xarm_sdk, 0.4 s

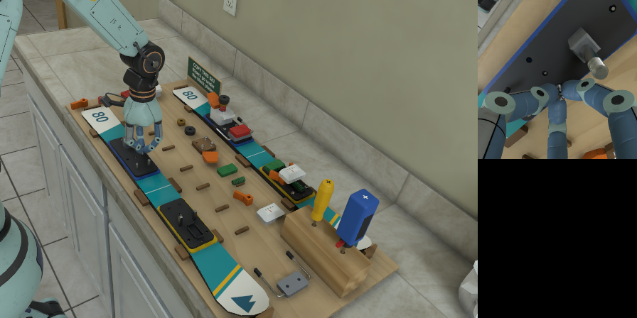R 367 54 62, 0 0 -100, 97 25 0, 4, tips 0 -8 146, 12 6 146, -8 5 146. Base. Camera -33 -741 750, 53 58 -62, 80 -59 13
arm.set_servo_cartesian([366.9, 53.8, 62.3, -180.0, -0.1, 104.2])
arm.set_gripper_position(25)
arm.move_thumb(0.0, -7.8, 145.8)
arm.move_index(11.6, 6.4, 146.5)
arm.move_middle(-7.8, 4.7, 145.6)
base.move(0.0, 0.0, 0.0)

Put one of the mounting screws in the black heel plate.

arm.set_servo_cartesian([366.8, 54.0, 54.9, -180.0, -0.1, 104.2])
arm.set_gripper_position(0)
arm.move_thumb(0.0, -4.0, 143.9)
arm.move_index(4.0, 3.2, 142.9)
arm.move_middle(-1.3, 2.8, 142.1)
base.move(-0.1, 0.0, 0.0)
